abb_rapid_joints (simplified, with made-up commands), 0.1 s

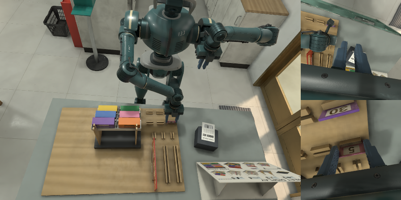R joints 86 -1 -113 86 -109 66 -90, 443 70 39, 26 2 -97, -7 100 0, 50. L joints 132 49 -94 122 -51 99 -100, 300 168 385, -1 -1 -100, -8 100 -1, 16. Torso joints 493. Base. Camera 984 -133 1086, -54 5 -84, -3 100 9
T_ROB_R: MoveAbsJ [86.2,-0.5,-113.2,86.0,-108.7,65.9,-89.6], v10, fine, tool0;
T_ROB_R: g_MoveTo 49.6;
T_ROB_L: MoveAbsJ [132.3,49.3,-93.5,122.3,-50.7,98.7,-99.8], v10, fine, tool0;
T_ROB_L: g_MoveTo 15.7;
Set_torso [493.1];
Set_base [0.0,0.0,0.0];

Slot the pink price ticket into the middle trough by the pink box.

T_ROB_R: MoveAbsJ [86.2,-0.5,-113.2,86.0,-108.8,65.9,-89.7], v10, fine, tool0;
T_ROB_R: g_MoveTo 38.8;
